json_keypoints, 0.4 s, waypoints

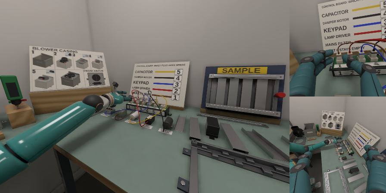R 422 -105 486, 28 86 -43, 96 -28 7, 126, tips 0 -75 146, 12 74 147, -12 74 147. L 652 385 103, 99 6 -8, 5 -98 -19, 21, tips 0 19 146, 12 -19 147, -12 -19 147. Base. Head 26 14. Camera 192 41 240, 87 43 -25, 44 -90 0
{"right": {"points": [388.1, -208.2, 537.3, 352.0, -84.6, 481.0, 491.9, -125.6, 490.9], "thumb": [0.0, -74.9, 145.6], "index": [11.5, 73.6, 146.7], "middle": [-11.5, 73.6, 146.7]}, "left": {"points": [532.9, 377.3, 113.5, 653.2, 364.7, 99.5, 651.3, 405.0, 107.2], "thumb": [0.0, 19.5, 145.5], "index": [11.5, -18.6, 146.6], "middle": [-11.5, -18.8, 146.9]}, "base": [0.0, 0.0, 0.000], "head": [0.455, 0.249]}

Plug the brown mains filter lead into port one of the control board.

{"right": {"points": [388.2, -207.7, 537.3, 352.3, -84.2, 480.7, 492.1, -125.4, 490.6]}, "left": {"points": [483.2, 377.1, 172.8, 600.1, 363.6, 141.4, 599.6, 404.0, 149.3], "thumb": [0.0, 19.9, 144.9], "index": [11.5, -18.4, 146.7], "middle": [-11.5, -18.9, 146.8]}, "base": [-0.8, -0.6, 0.000], "head": [0.454, 0.246]}
